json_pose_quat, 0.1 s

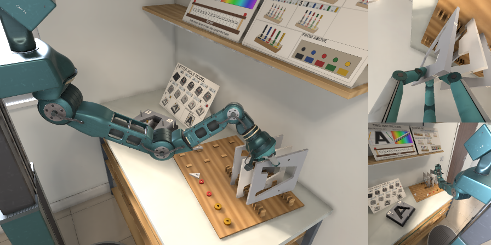R 678 -333 1086, 57 -8 -81, 13 99 -1, 2, tips 0 -15 153, 5 3 150, -5 3 150. Base. Camera 55 -792 1713, 42 72 -55, 87 -50 1
{"arm": {"position": [0.678, -0.333, 1.086], "rotation": [0.304, 0.060, 0.951, -0.023], "gripper": 0.002, "thumb": [0.000, -0.015, 0.153], "index": [0.005, 0.003, 0.150], "middle": [-0.005, 0.003, 0.150]}, "base": [0.000, 0.000, 0.000]}

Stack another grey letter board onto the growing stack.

{"arm": {"rotation": [0.308, 0.060, 0.949, -0.023], "gripper": 0.039, "thumb": [0.000, 0.019, 0.129], "index": [-0.026, -0.017, 0.116], "middle": [0.029, -0.016, 0.116]}}
